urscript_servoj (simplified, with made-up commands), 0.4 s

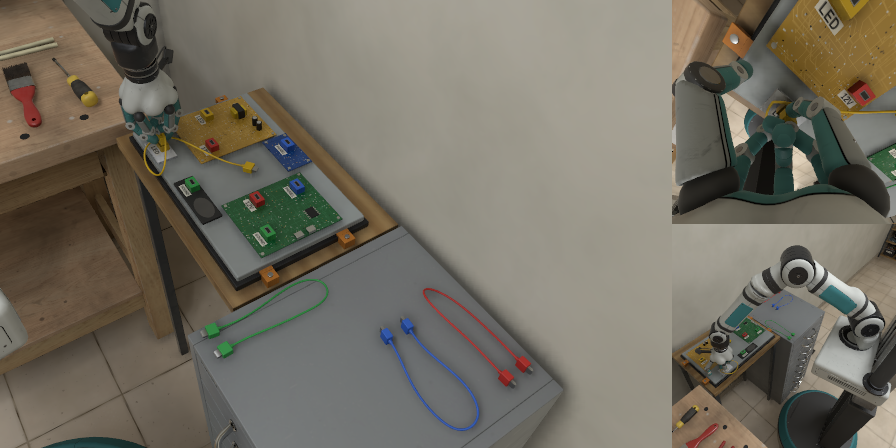R joints -30 50 94 -2 32 143, 564 290 59, 7 2 -100, -36 -93 -4, 53, tips 0 -66 147, 12 1 144, -9 -13 123, 13 -18 92, -10 5 142. Torso joints 811. Base. Camera 124 -575 853, 50 44 -74, 71 -70 6
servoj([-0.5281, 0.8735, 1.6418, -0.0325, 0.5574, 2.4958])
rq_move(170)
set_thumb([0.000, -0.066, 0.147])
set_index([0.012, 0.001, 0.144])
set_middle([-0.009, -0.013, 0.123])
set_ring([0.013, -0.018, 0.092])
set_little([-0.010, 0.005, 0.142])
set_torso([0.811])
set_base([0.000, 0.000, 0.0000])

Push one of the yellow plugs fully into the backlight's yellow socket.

servoj([-0.5278, 0.8578, 1.6529, -0.0333, 0.5612, 2.4962])
rq_move(197)
set_index([-0.004, 0.001, 0.135])
set_middle([-0.004, -0.005, 0.132])
set_ring([0.013, -0.017, 0.093])
set_little([0.004, 0.000, 0.135])
set_base([0.000, 0.000, -0.0001])
